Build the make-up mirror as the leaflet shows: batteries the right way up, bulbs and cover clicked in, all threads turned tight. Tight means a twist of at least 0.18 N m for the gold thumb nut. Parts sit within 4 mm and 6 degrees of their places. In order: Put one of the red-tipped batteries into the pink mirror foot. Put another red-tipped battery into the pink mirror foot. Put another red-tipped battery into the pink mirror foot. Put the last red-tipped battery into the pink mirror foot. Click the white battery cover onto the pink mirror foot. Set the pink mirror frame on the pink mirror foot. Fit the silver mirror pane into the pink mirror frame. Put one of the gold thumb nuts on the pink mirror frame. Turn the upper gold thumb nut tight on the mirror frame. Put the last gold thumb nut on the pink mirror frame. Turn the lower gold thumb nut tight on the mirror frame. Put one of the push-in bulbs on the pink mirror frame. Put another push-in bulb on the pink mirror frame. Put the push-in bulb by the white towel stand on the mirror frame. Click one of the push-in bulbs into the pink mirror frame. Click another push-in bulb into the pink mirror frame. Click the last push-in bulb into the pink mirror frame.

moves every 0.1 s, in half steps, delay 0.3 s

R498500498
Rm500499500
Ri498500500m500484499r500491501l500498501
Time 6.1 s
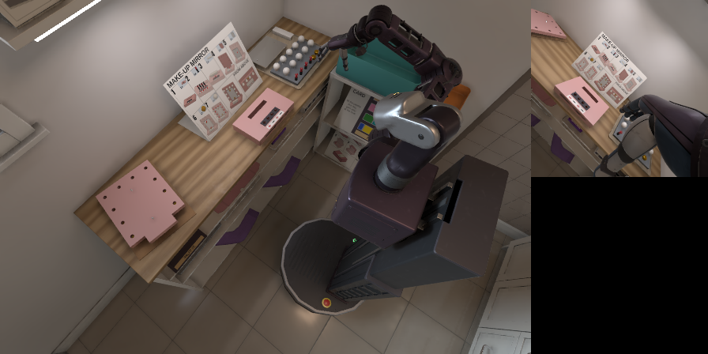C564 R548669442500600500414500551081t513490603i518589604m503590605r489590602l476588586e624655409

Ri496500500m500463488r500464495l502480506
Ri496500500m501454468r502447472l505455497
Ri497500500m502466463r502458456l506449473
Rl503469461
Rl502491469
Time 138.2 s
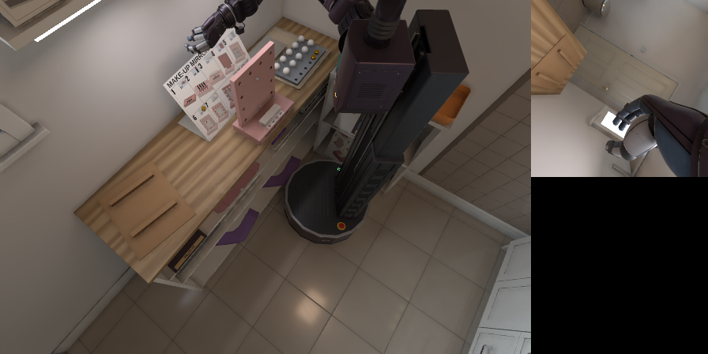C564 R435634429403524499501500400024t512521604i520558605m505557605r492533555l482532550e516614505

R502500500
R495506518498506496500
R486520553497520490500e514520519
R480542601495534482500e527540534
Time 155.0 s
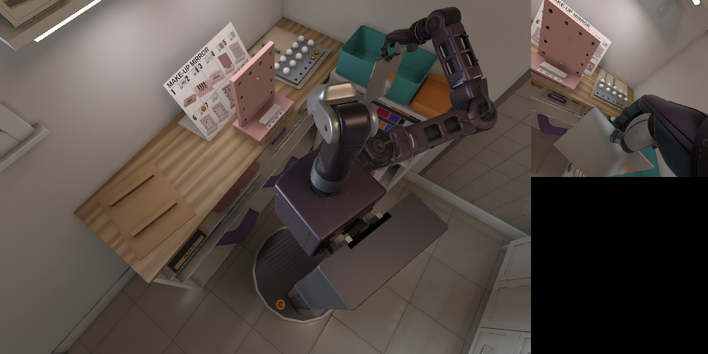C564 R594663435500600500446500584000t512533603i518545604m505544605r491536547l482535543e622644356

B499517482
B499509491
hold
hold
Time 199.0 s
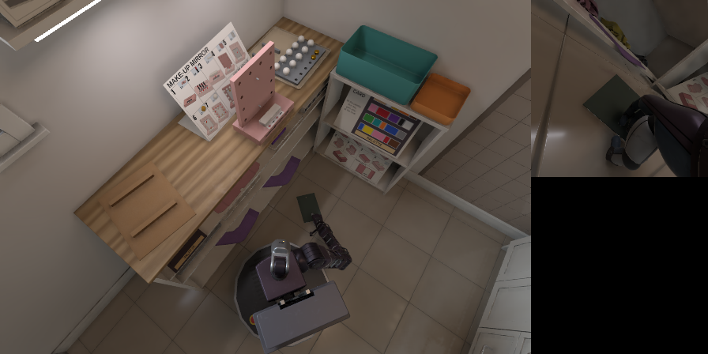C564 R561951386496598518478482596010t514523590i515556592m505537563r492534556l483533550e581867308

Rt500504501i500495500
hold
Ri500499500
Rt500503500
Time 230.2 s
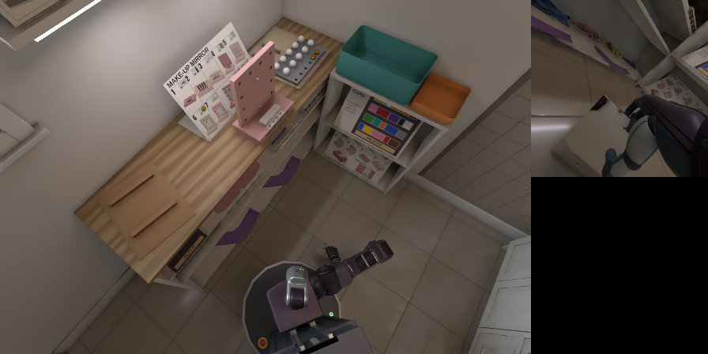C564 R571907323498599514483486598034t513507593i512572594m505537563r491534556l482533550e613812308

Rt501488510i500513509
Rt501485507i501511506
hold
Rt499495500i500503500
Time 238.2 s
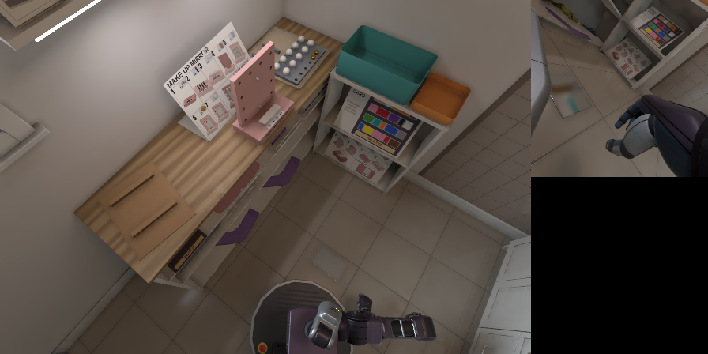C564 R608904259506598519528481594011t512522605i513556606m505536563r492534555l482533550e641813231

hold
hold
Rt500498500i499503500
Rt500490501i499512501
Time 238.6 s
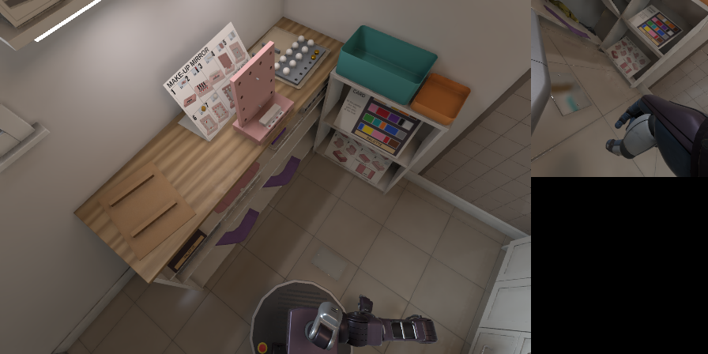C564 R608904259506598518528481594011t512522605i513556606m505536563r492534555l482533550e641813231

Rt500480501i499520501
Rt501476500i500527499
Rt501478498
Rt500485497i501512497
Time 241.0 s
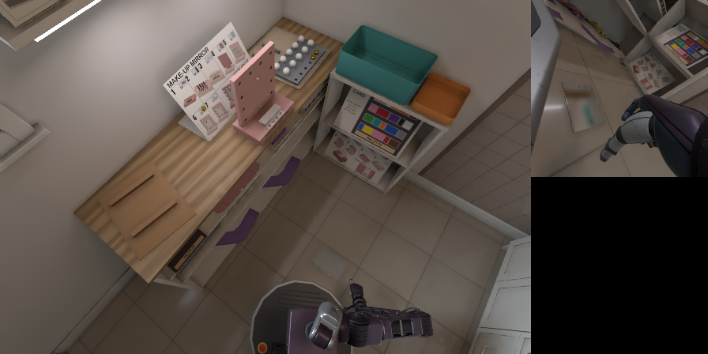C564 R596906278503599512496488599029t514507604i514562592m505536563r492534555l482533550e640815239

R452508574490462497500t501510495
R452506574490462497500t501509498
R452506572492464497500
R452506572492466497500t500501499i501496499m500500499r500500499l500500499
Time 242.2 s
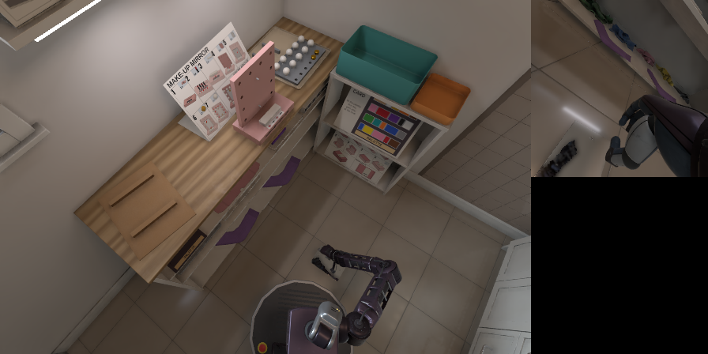C564 R566912324506600496425507565011t514522590i515555591m505536563r492534556l482533551e614813290

hold
hold
hold
hold
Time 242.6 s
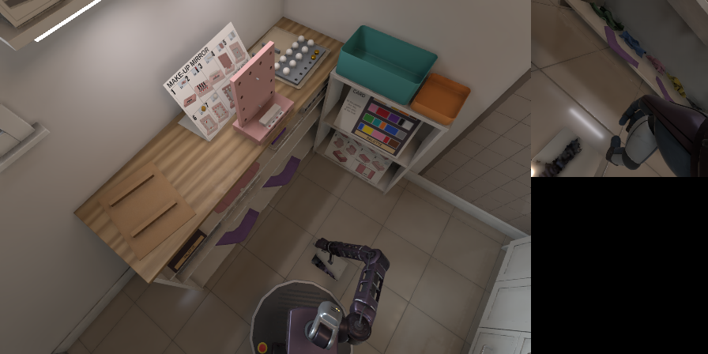C564 R562912330507600494419509558010t514523590i515556591m505536563r492534556l482533551e606810297

hold
R498500498
hold
hold
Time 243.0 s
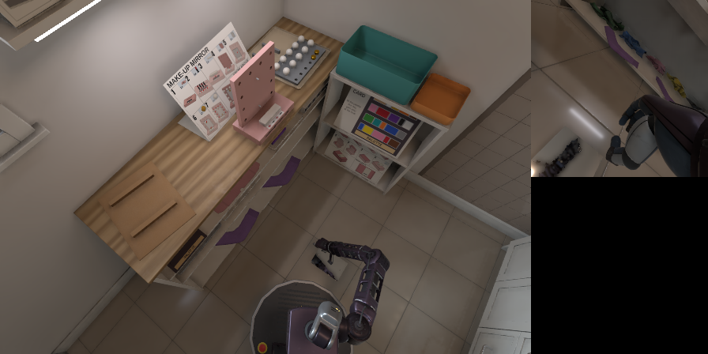C564 R562912330507600495419509558010t514523590i515556591m505536563r492534556l482533551e606810297

hold
R500502500
R500514500e500514502
R500528500e500528502
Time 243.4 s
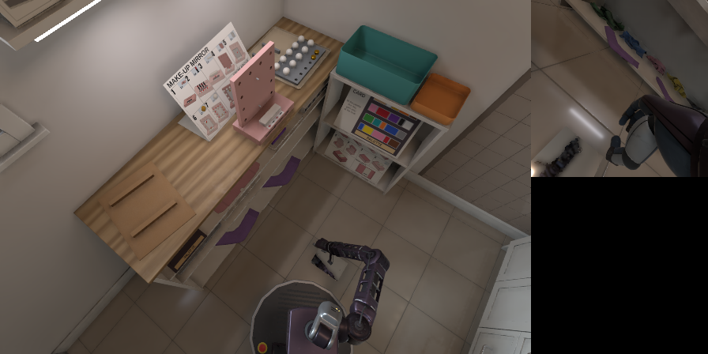C564 R562912330507600495419509558010t514523590i515556591m505536563r492534556l482533551e606810297

R500542498e500542500
R500550500e498552498
R498554500e496554498
R498544500e500544500
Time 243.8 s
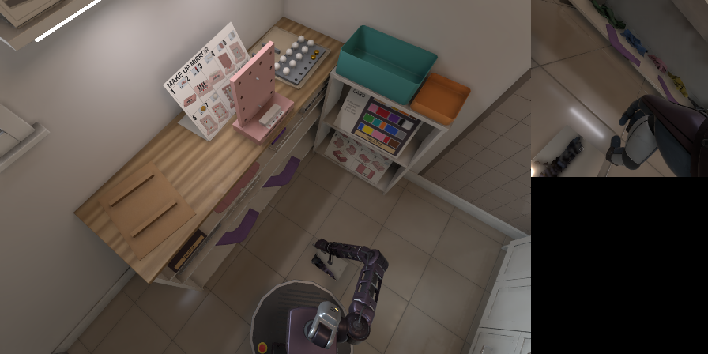C564 R562918330507600495419509558010t514523590i515556591m505536563r492534556l482533551e606816297

R500542500e500544500
R502540500e502542500
R500544500e500544500
R500542500e502544500
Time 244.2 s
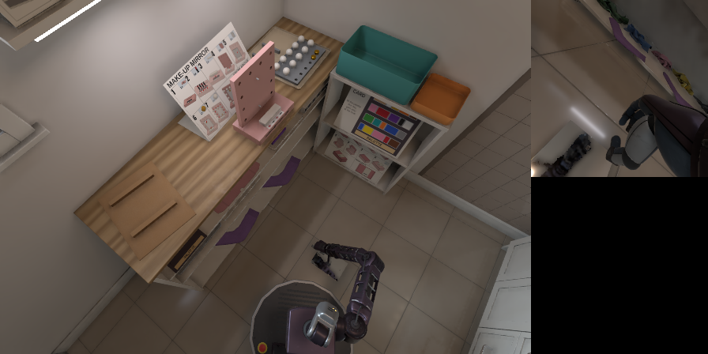C564 R562928330507600495419509558010t514523590i515556591m505536563r492534556l482533551e606826297

R500540500e502542500
R500532500e504534500
R500520498e504522502
Re502508500
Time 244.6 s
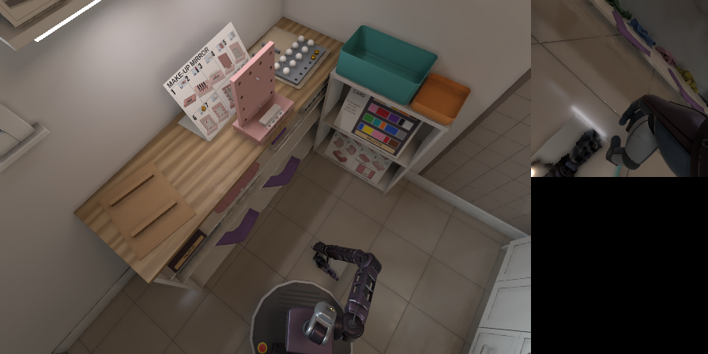C564 R562938330507600495419509558010t514523590i515556591m505536563r492534556l482533551e606836297

hold
hold
hold
hold
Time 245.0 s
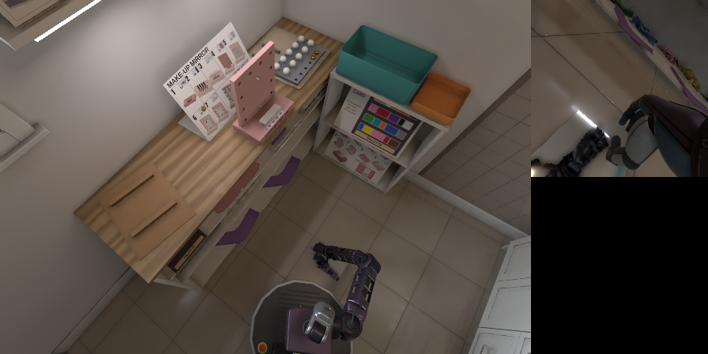C564 R562940329507600495419509558010t514523590i515556591m505536563r492534556l482533551e606838297

R500516500
R500532500
R500536498
R500530498
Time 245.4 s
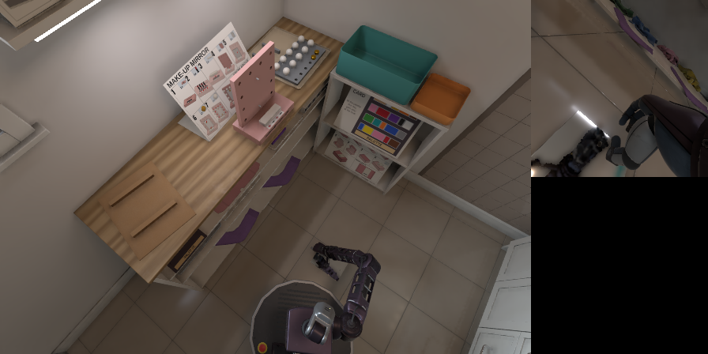C564 R562941330507600495419509558010t514523590i515556591m505536563r492534556l482533551e606840297

R500518500
R500506500
hold
hold
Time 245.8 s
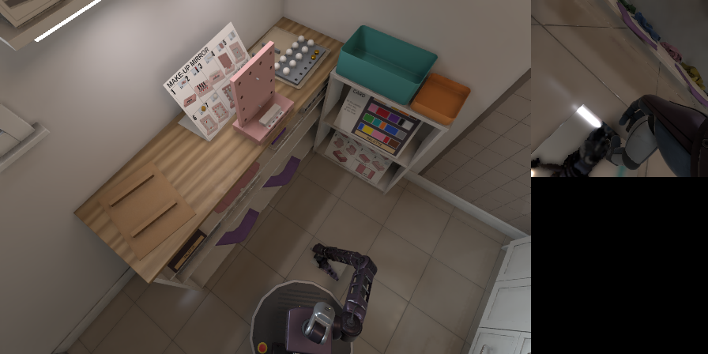C564 R562948329507600494419509558010t514523590i515556591m505536563r492534556l482533551e604845295

R500506498502500500500
R500512498504502502500
R500514498
R502510498502500502500
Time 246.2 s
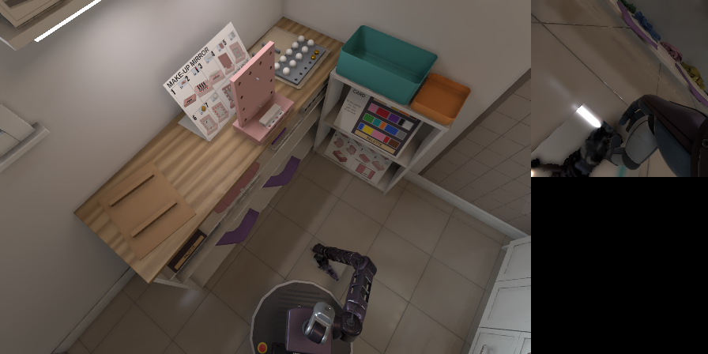C564 R562948329507600495419509558010t514523590i515556591m505536563r492534556l482533551e604846295

R500508500
R500506500
hold
R500504500
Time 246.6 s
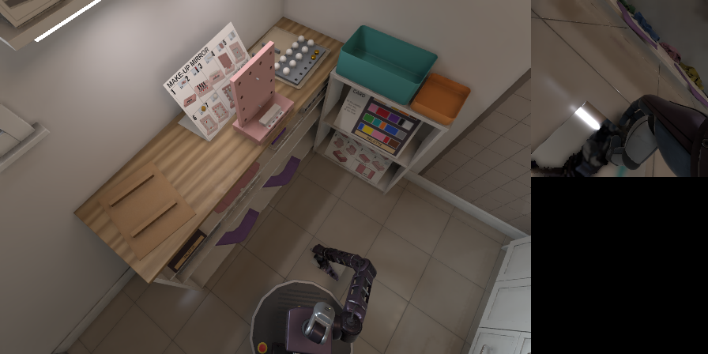C564 R562951329505600496419506559010t514523590i515556591m505536563r492534556l482533551e604850292

Rt500504501i500495500
hold
Ri500495500
Rt500497501i500495500
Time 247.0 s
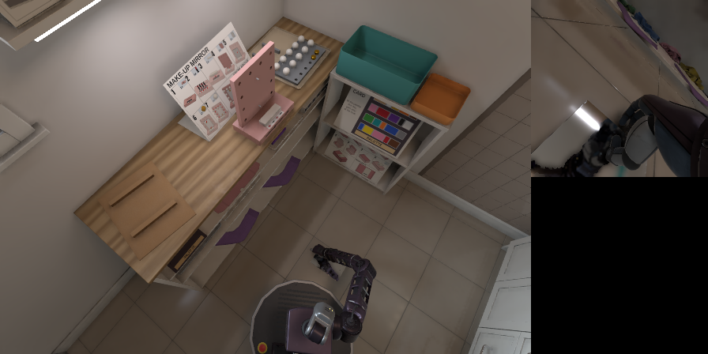C564 R562951329505600496419506559010t514524589i514555591m505536563r492534556l482533551e604850292

Rt500499500i500498499m500500499r500500499l500500499
Rt501502499i501496497m500500497r500500498l500500498
Rt501505499i501495497r500500497l501500498
Rm500500497l501500498
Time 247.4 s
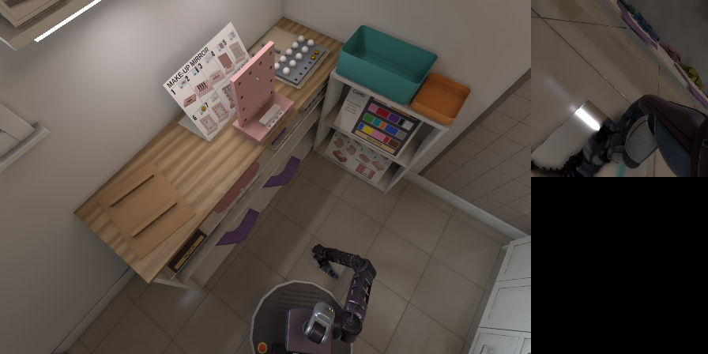C564 R562951329505600496419506559006t514525589i515551592m505536562r492534556l482533550e604850293

Rt501505499i501493497m500500497r500500498l501500498
Rr500500498
Rm500500497r500500498l500500498
hold
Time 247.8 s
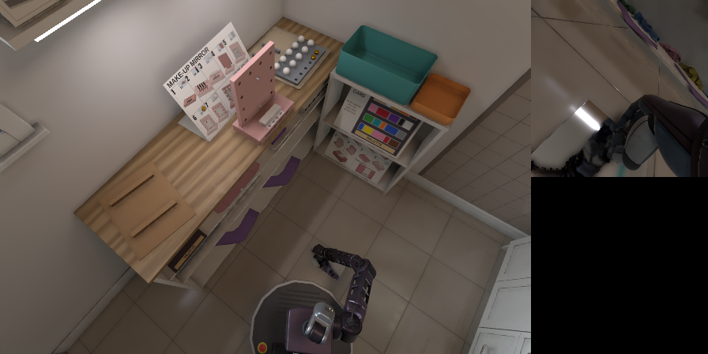C564 R562951329505600496419506559005t514526589i515551592m505537559r492534553l483533548e604850292

Rm500500497r500500498l500500498
hold
Rm500500498r500500498l500501498
hold
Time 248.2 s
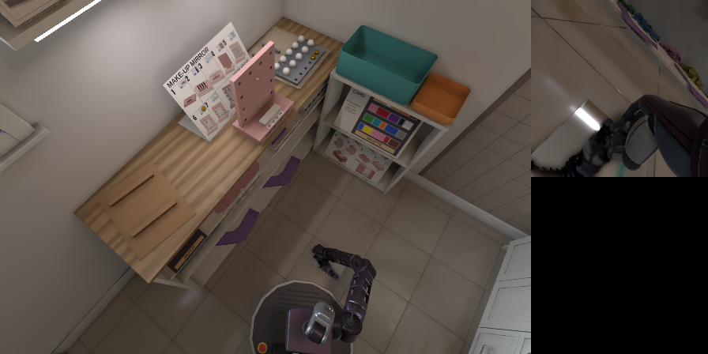C564 R562951329505600496419506559005t514526589i515551592m505537555r492534551l482533546e604850292

hold
R498494500504500502500m500501499r499501499l500501499
R498486502505500506500
R496480504507500509500
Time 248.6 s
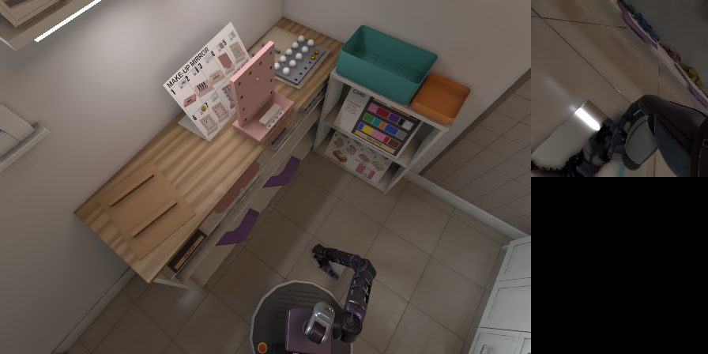C564 R562951329505600496419506559005t514526589i515551592m505537553r492534549l482534544e604850292

R494476503509500511500t501507498r500501499
R494474505509500513500
R494472505509500513500
R492470505511500515500
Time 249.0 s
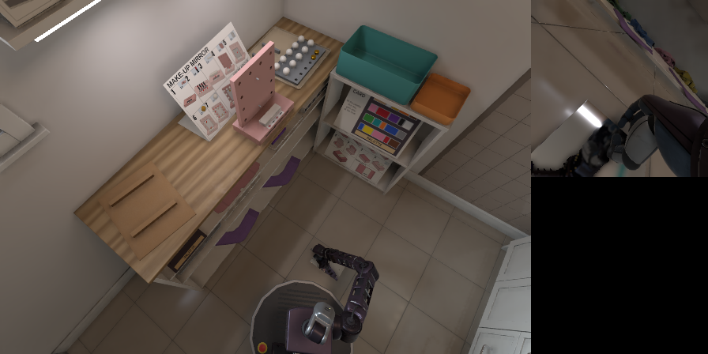C564 R561947330499600501419499559006t515526590i515550592m505538553r491535548l482535543e609851289

R489470507511500515500
R489470507511500515500
R491470507511500515500
R492472505511500515500
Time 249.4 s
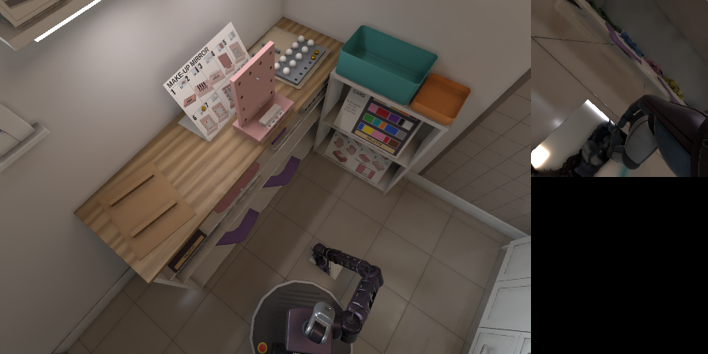C564 R559941331489599509420486558006t515526591i515551592m505538553r492535547l482535543e614852284

R490472505511500515500
R491472507513500515500
R491472507513500515500
R494474505511500515500t500507497i501493497r500501499
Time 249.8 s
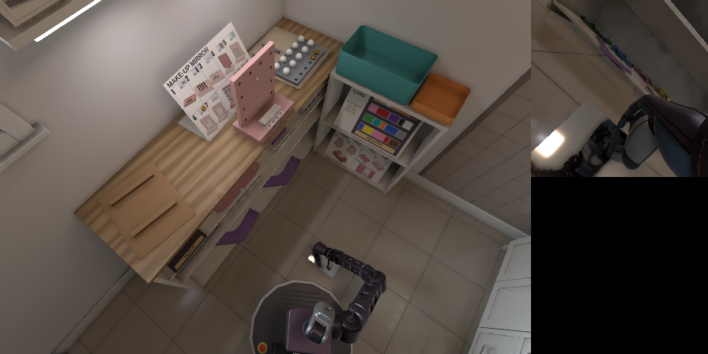C564 R557935333479596516422473557006t515526591i515551592m505538553r492535547l482535543e618855278

R492474505511500515500
R492474505511500515500
R492474505511500515500
R492474505511500515500
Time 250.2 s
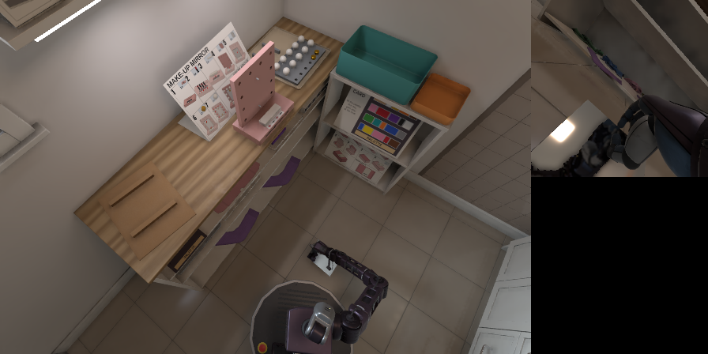C564 R555929335469592524426460554006t515526591i515550592m505538553r492536547l482535543e619858272

R492476505511500515500
R494476505511500515500
R494478503511500515500
R494478503511500515500
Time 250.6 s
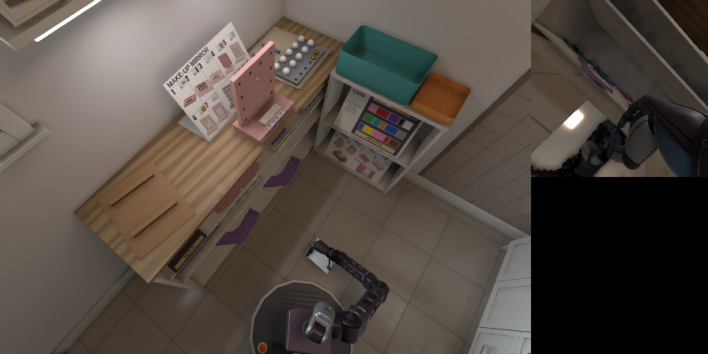C564 R553924336459586531431449550006t515526591i515550592m505538553r492536547l482535543e620861268

R494478503513500515500
R494478505511500515500
R494480503511500515500
R494480503511500515500
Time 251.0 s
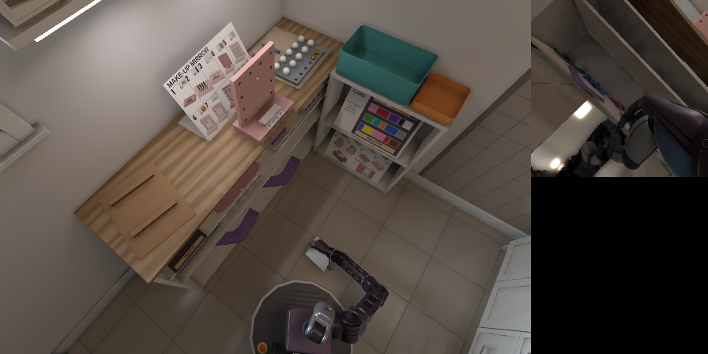C564 R551919337450578538437437545006t515526591i515550592m505538553r492536547l482535543e619865264

R494482503511500515500
R494482503511500515500
R496484504511500513500t500508496
R494484503511500513500
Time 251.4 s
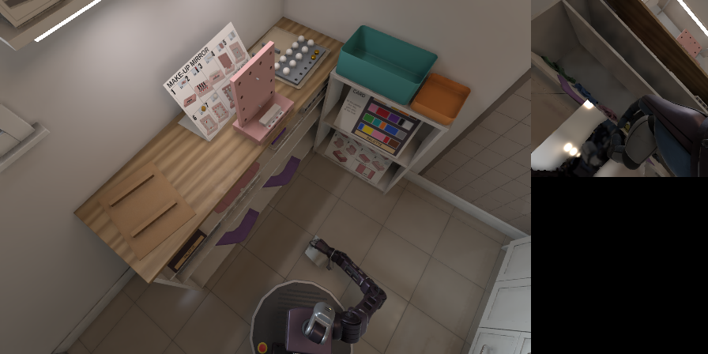C564 R550915338442569543444427540006t514526591i515550592m505538553r492536547l482535543e617868262

R494484503511500515500
R496486504511500515500t501504499i501496498
R496488502511500515500
R496488504511500515500t500496503i499503502m500499510r500498509l500498507
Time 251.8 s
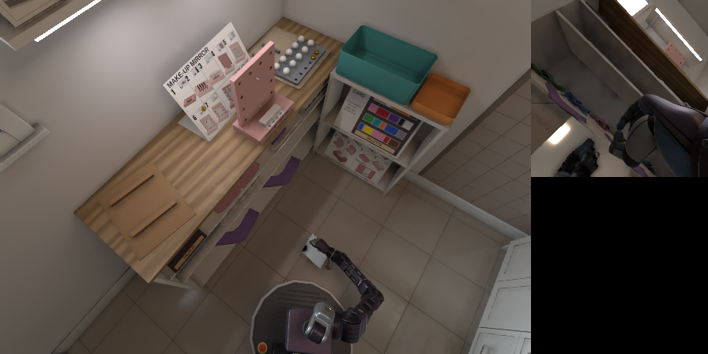C564 R548911339435559548452419534000t514533587i516544589m505538553r492536547l482535543e614871261

R496490504511500515500t500498503i499504503m500499507r500498506l500498505
R496490502511500513500t500498502
Rm500500502r500500502l500500501
Rm500500502l501500501
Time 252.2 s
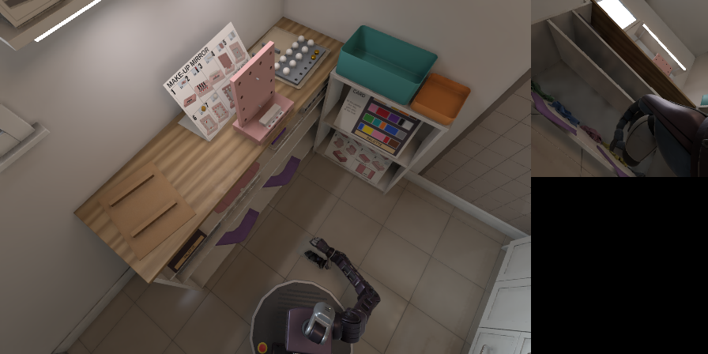C564 R547908340429547553462412527000t515531590i516546591m505536559r492534553l482533548e610874261

Rl501500501
Rm500500502r500500501l500500501 B502502502
Rr500500501l500500501 B508507506
B517515512
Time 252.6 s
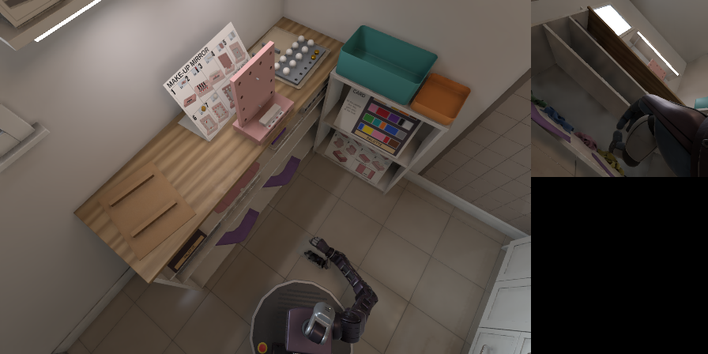C564 R547907340428543554464410525000t515531590i515548592m505536561r492534554l482533549e609875261

B527524519
B534531525
B540537530
B544541533
